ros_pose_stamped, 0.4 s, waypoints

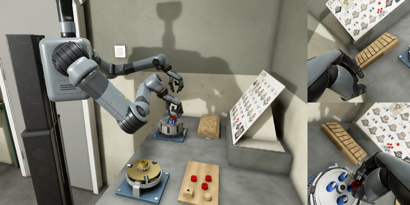R 533 24 122, 0 1 -100, 96 -27 0, 16, tips 15 31 123, 25 65 125, 6 64 125, -13 42 57. L 625 256 204, 0 1 -100, -86 51 0, 13, tips 17 -32 124, 25 -62 124, 6 -61 124, -13 -40 66. Base. Camera 193 -963 524, 22 93 -30, 97 -23 -1
right_pose: {position: {x: 0.5332, y: 0.0243, z: 0.1220}, orientation: {x: -0.795, y: -0.606, z: -0.003, w: 0.005}}
right_gripper: {position: 0.0164}
right_thumb: {thumb_x: 0.0152, thumb_y: 0.0312, thumb_z: 0.1234}
right_index: {index_x: 0.0251, index_y: 0.0646, index_z: 0.1250}
right_middle: {middle_x: 0.0056, middle_y: 0.0636, middle_z: 0.1247}
right_ring: {ring_x: -0.0135, ring_y: 0.0422, ring_z: 0.0568}
left_pose: {position: {x: 0.6253, y: 0.2559, z: 0.2039}, orientation: {x: -0.495, y: 0.869, z: 0.004, w: 0.002}}
left_gripper: {position: 0.0128}
left_thumb: {thumb_x: 0.0168, thumb_y: -0.0321, thumb_z: 0.1236}
left_index: {index_x: 0.0248, index_y: -0.0616, index_z: 0.1243}
left_middle: {middle_x: 0.0056, middle_y: -0.0614, middle_z: 0.1243}
left_ring: {ring_x: -0.0131, ring_y: -0.0398, ring_z: 0.0664}
base: {forward: 0.0000, left: 0.0000, turn_left: 0.000}

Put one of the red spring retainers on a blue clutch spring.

right_pose: {position: {x: 0.5334, y: 0.0217, z: 0.1272}, orientation: {x: -0.451, y: -0.893, z: 0.001, w: 0.001}}
right_gripper: {position: 0.0196}
right_thumb: {thumb_x: 0.0158, thumb_y: 0.0296, thumb_z: 0.1223}
right_index: {index_x: 0.0250, index_y: 0.0664, index_z: 0.1249}
right_middle: {middle_x: 0.0056, middle_y: 0.0645, middle_z: 0.1245}
right_ring: {ring_x: -0.0133, ring_y: 0.0415, ring_z: 0.0574}
left_pose: {position: {x: 0.6255, y: 0.2548, z: 0.2036}, orientation: {x: -0.495, y: 0.869, z: 0.004, w: 0.003}}
left_gripper: {position: 0.0138}
left_thumb: {thumb_x: 0.0169, thumb_y: -0.0322, thumb_z: 0.1236}
left_index: {index_x: 0.0246, index_y: -0.0616, index_z: 0.1243}
left_middle: {middle_x: 0.0056, middle_y: -0.0613, middle_z: 0.1242}
left_ring: {ring_x: -0.0133, ring_y: -0.0398, ring_z: 0.0660}
base: {forward: 0.0000, left: -0.0001, turn_left: 0.000}
